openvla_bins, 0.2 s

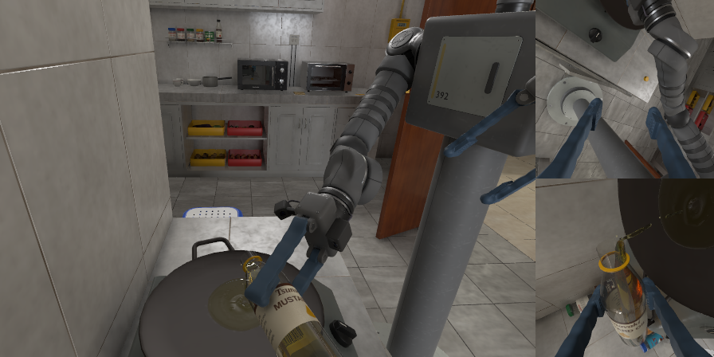R 2 164 400, -56 67 -49, 33 72 61, 52. L 309 -11 458, -35 56 75, -37 -82 44, 70. Camera 569, 3 -91 -41

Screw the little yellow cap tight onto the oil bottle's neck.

130 125 130 144 109 141 97 128 128 128 128 128 128 143
